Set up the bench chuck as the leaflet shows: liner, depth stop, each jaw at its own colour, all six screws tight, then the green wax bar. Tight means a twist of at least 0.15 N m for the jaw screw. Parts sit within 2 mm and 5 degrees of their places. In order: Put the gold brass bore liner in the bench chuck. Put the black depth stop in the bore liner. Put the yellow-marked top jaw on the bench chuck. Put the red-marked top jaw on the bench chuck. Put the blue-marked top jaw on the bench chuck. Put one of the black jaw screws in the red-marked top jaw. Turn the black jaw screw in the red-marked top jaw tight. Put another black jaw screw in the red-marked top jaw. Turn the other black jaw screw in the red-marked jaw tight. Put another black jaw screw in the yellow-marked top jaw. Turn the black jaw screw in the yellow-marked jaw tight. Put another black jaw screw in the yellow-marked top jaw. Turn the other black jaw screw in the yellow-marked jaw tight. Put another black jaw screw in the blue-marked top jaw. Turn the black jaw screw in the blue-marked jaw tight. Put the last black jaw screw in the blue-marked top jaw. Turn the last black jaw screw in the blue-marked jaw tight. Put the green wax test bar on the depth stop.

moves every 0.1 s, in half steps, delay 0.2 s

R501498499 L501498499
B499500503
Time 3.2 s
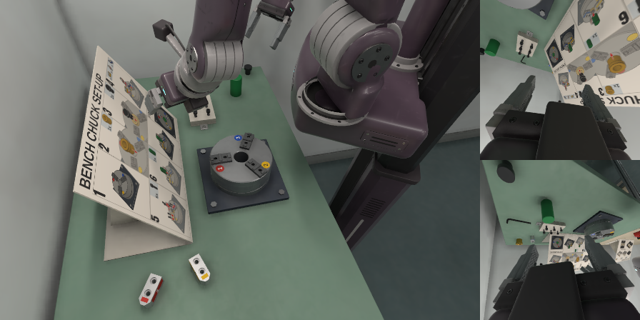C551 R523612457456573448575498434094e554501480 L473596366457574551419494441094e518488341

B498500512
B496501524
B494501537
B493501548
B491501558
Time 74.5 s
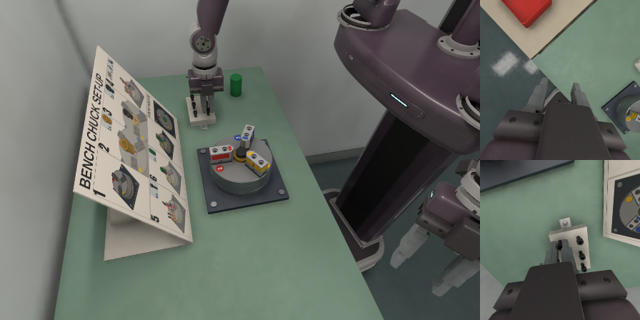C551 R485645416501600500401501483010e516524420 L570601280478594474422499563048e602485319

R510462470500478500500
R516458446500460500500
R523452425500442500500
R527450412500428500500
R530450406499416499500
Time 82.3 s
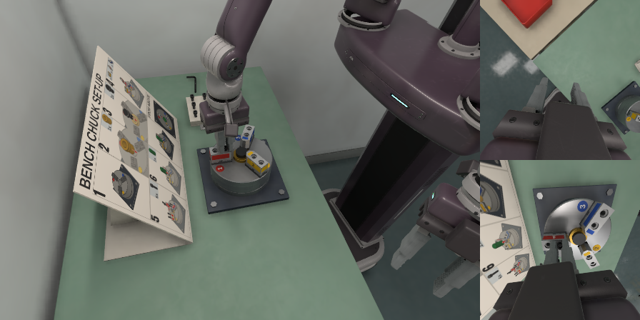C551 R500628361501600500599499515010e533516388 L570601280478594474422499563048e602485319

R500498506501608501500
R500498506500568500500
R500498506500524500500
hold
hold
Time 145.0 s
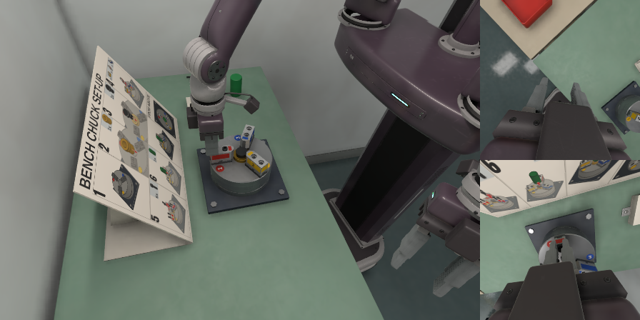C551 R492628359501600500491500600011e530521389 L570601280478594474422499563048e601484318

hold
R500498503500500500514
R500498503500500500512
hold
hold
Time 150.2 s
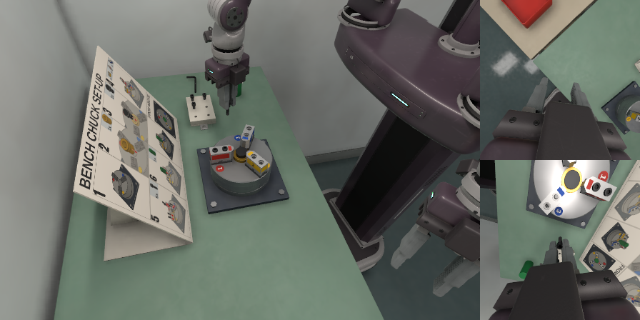C551 R503617386501600501439501421012e538502404 L570601280478594474422500563048e601485319

R544470409499412499500
R543476411499422499500
R542488418499432499500
R535508433499446499500
R524526453497460500500
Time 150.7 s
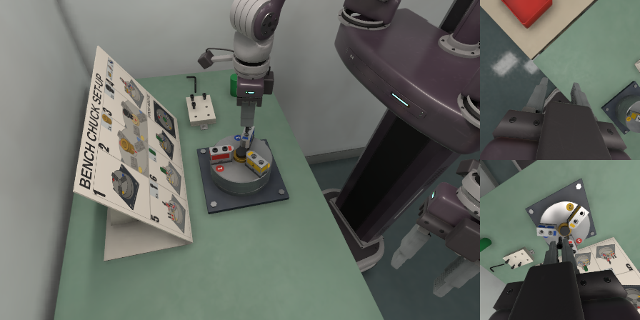C551 R513611364500600501504501400012e545500395 L570601280478594474422499563048e601485319

R513530476497476500500
R506524491497490500500
R501516501
R500510503
R501504501500500500500
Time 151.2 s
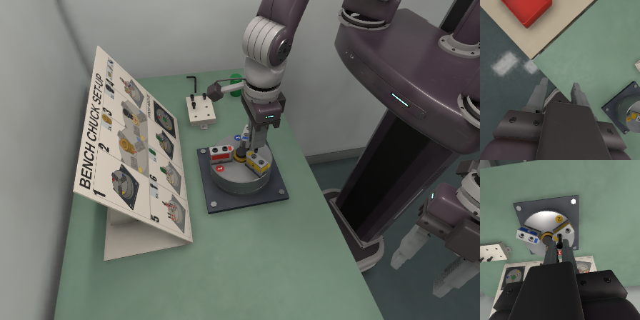C551 R517617356501600500530500405012e547505388 L570602280478594474422499563048e601485318

R501500501
hold
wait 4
R500502503
R499506504
R497508503
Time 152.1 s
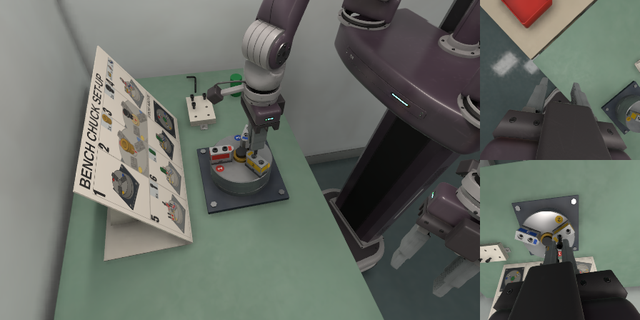C551 R517618356501600500530500405012e546506388 L570601280478594474422499563048e601485318

R497508503
R499508501
R500510503
R501510501
R501510501
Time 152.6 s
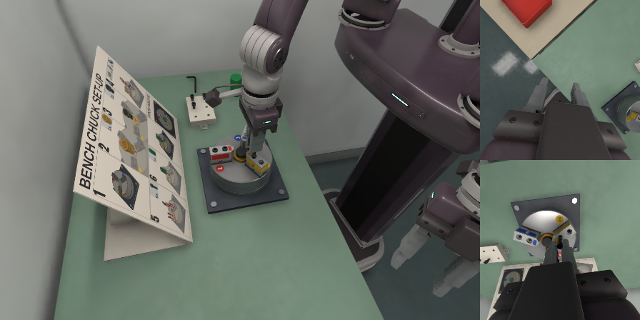C551 R516621356501600500530500405012e545508387 L570601280478594474422499563048e601485318

R501510501
R500510503
R500510503
R503510503
R501508501
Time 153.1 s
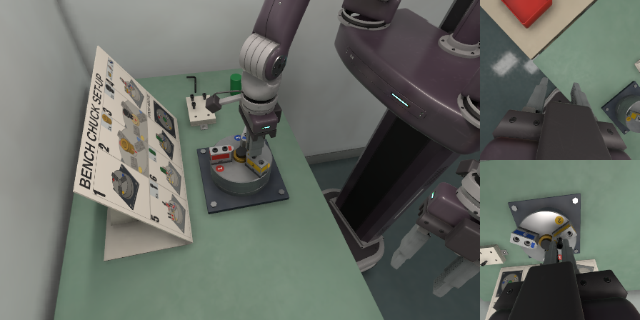C551 R516624356501600500530500405012e544510386 L570601280478594474422499563048e601485318

R501508501
R501510501
R501510501
R501510504
R501508504
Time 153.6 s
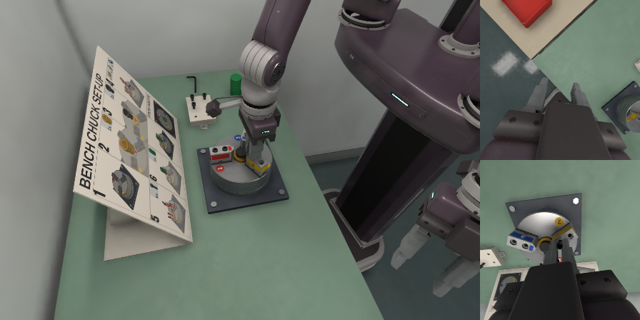C551 R516627356501600500530500405012e543512385 L570601280478594474422499563048e601485318

hold
R500498503
hold
hold
hold
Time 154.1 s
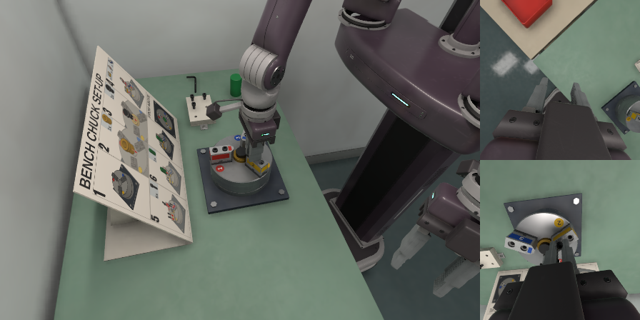C551 R516628356501600500530500405012e543513384 L570601280478594474422499563048e601485318

hold
hold
R500498503500500500514
R500498503500500500505
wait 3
R503496503
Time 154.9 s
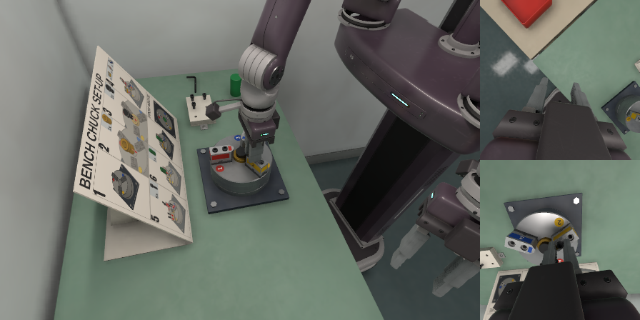C551 R516628356501600500530500405017e543513384 L570601280478594474422499563048e601485318

R503494503
hold
R500498503
hold
hold
R503498503500534500483
